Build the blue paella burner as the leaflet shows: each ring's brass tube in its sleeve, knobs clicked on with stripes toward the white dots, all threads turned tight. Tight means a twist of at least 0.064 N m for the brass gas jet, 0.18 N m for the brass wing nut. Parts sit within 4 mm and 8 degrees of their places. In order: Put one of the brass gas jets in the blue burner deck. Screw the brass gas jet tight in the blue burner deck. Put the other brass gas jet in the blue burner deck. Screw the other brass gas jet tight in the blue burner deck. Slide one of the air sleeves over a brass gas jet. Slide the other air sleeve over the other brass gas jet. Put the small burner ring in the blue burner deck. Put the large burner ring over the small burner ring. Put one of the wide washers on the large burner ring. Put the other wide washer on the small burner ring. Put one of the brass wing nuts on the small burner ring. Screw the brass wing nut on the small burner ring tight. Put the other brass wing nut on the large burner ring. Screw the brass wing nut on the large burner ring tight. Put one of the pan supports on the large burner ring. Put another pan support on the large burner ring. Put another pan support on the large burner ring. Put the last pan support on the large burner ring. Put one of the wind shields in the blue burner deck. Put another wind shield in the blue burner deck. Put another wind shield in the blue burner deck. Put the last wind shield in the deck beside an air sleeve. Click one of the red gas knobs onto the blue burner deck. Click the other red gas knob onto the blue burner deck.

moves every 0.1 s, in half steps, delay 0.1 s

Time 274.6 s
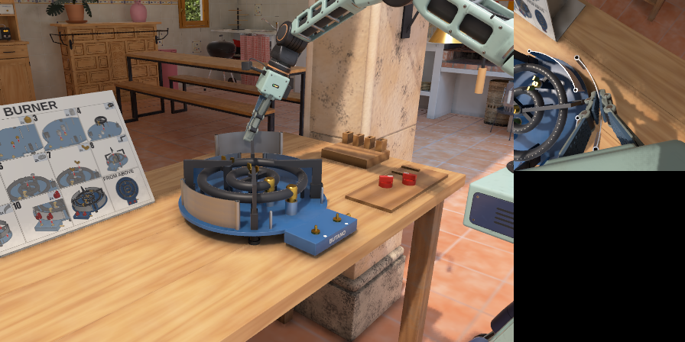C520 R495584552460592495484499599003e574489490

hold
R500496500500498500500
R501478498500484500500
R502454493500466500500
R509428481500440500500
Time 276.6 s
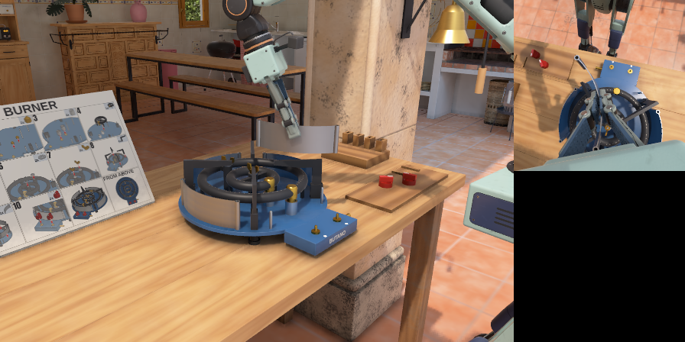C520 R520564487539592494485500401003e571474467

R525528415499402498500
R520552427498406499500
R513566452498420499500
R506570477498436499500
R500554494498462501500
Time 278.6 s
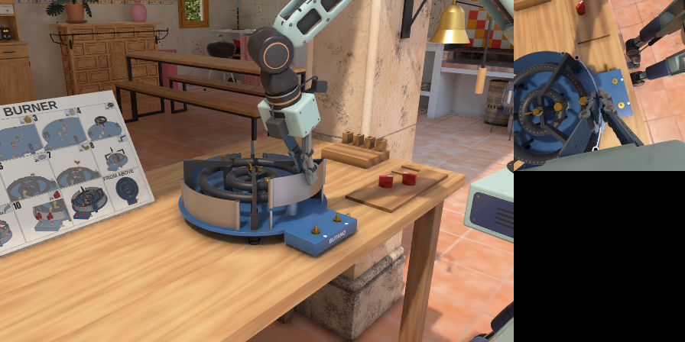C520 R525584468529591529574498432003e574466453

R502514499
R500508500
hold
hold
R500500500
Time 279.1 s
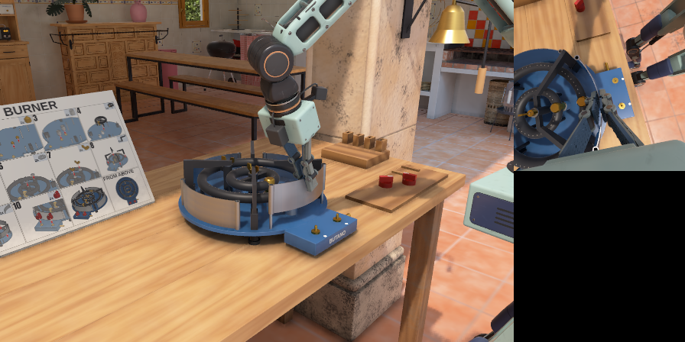C520 R525586468529591529574498432003e573467453

R500504500
R500520500
R500536500
R500540500
R500532500501500502512
R500518500
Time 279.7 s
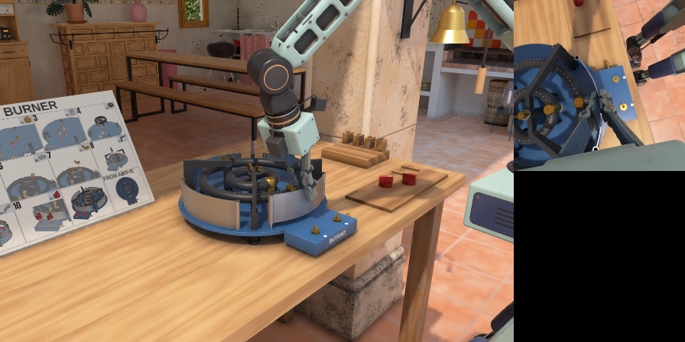C520 R525594469529591529574498432003e569471453

hold
hold
hold
hold
R499478498
R502452501500500500508
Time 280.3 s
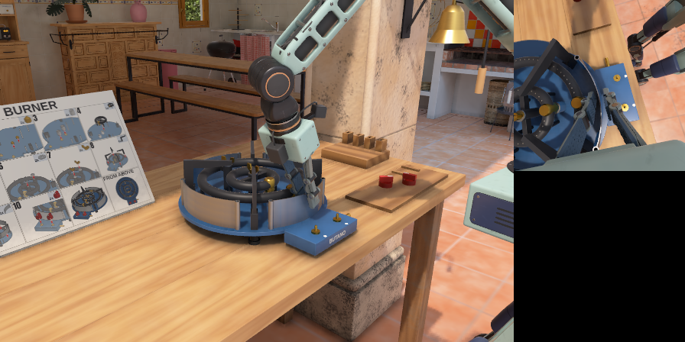C520 R525595469528591529574499432018e569471453

R514434513499506502500
R529434529497514503500
R554452557493522506500
R578476581492528509500
R592492594491534513500
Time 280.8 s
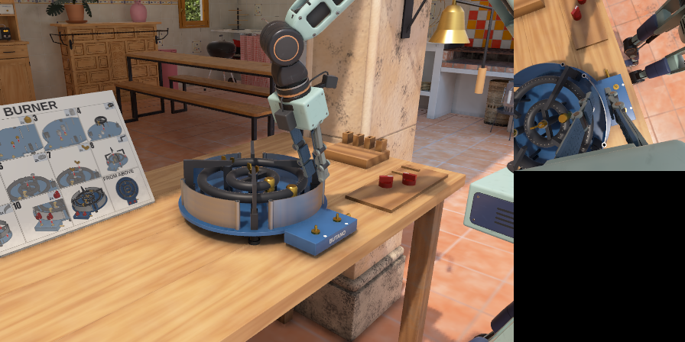C520 R534580478528593523565499424026e586459457

R593498596491536513500
R593500596494536514500
R593500596494538514500
R592500594494538516500
R593500598496538516500
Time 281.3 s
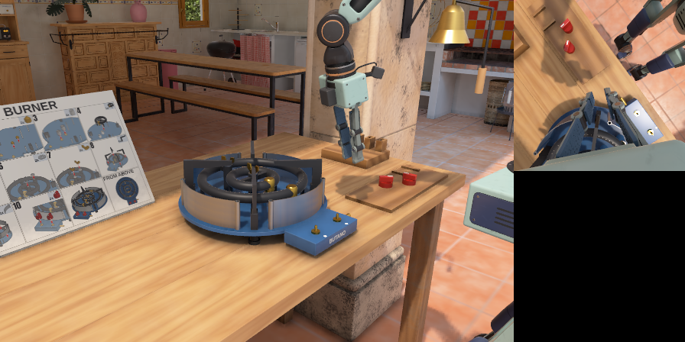C520 R559580504519598507535500406026e603453465

R593500596498536515500
R590504594500534515500
R579530583502532514500
R563556567501528512500
R541576542501524510500
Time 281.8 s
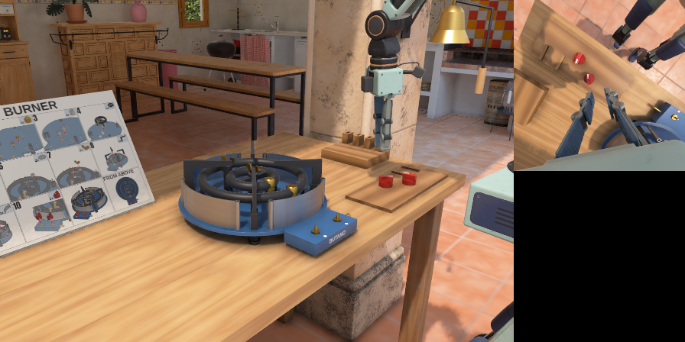C520 R581582527507600501506501400026e612453472

R519578522502520508500
R504562505504512505500
R498538501
R500516500
hold
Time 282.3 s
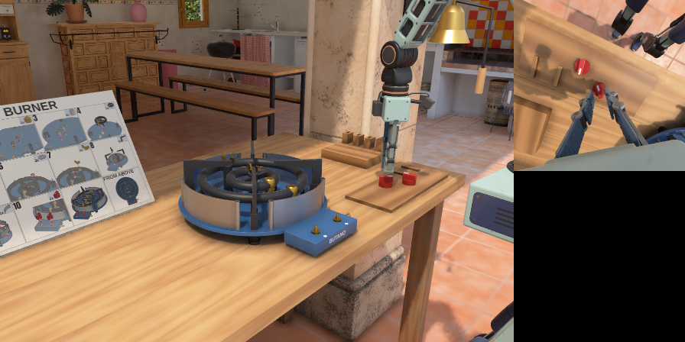C520 R587599534501600502491502400026e611460484

R499500498
hold
hold
hold
R500514500
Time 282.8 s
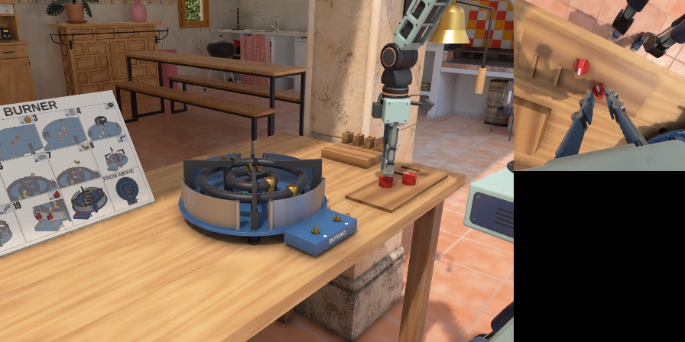C520 R587600533501600502492502400026e611460484

R500528500498500501500
R501532502
R499524502500500500474
R498514501
hold
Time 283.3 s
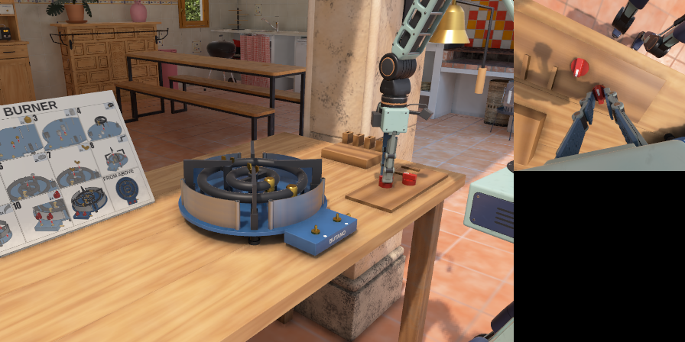C520 R586606534501600501492501400013e609463489

R502500499
hold
hold
hold
R498476499500502500500
R493452490500506500500
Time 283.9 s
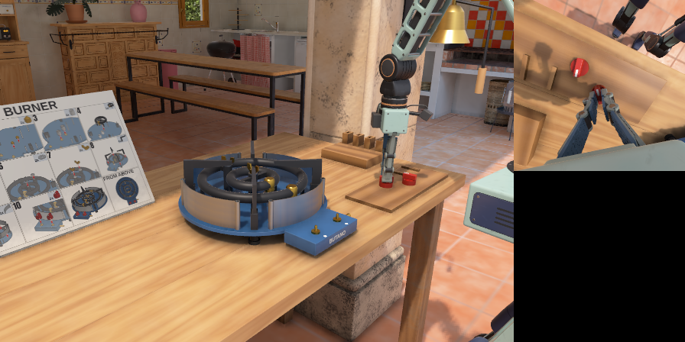C520 R587606534501600501492501400011e609463489

R474438462500512500500
R453438431498522501500
R436452408498528499500
R428470396498530499500
R422482390498534501500
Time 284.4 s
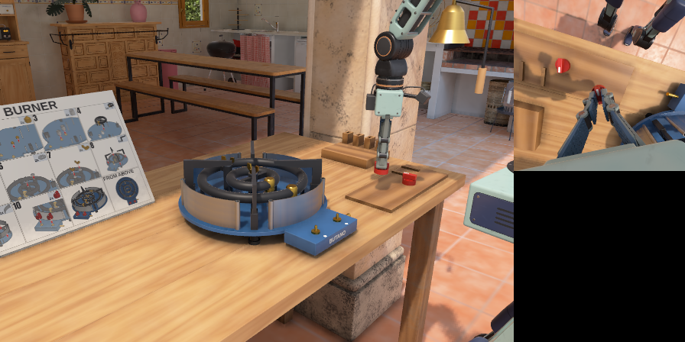C520 R575591517501600501474502404011e608453469

R421490386498536501500
R424494389498534501500
R424498389498534501500
R421498388498534501500
R425502393498530501500
